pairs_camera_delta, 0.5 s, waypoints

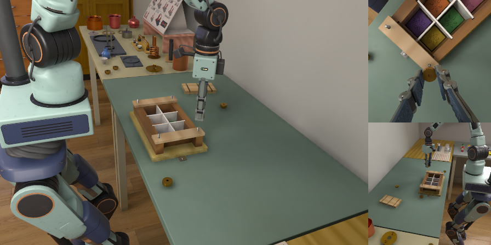R 49 -33 898, -7 85 51, 13 -50 85, 26. Base. Camera 564, 6 -86 -51

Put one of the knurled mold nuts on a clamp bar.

position x=-2 y=+7 z=+4 rotation rx=+0.1 ry=-0.1 rz=+0.1 grip=-26
